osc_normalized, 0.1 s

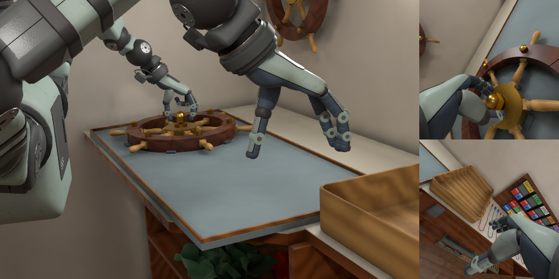R 441 -410 241, 0 1 -100, 100 7 0, 81, tips 13 -10 103, 18 89 104, 3 90 105, -11 90 102. L 379 514 69, -1 0 -100, -100 7 1, 42, tips 12 -12 105, 20 -67 105, 5 -67 105, -9 -34 55. Base. Camera 267 -1051 438, 11 96 -27, 99 -14 -7

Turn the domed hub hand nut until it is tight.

[0.000, 0.000, 0.000, 0.000, 0.000, 0.000, -1.00, 0.000, 0.000, 0.000, 0.000, 0.000, 0.000, 0.000, 0.000, 0.000, 0.000, 0.000, 0.000, 0.005, 0.004, 0.002, -0.002, 0.002, 0.306, -0.05, 0.000, 0.000, 0.000, 0.000, 0.000, 0.000, 0.000, 0.000, 0.000, 0.000, 0.000, 0.000, 0.000, 0.000, 0.000]
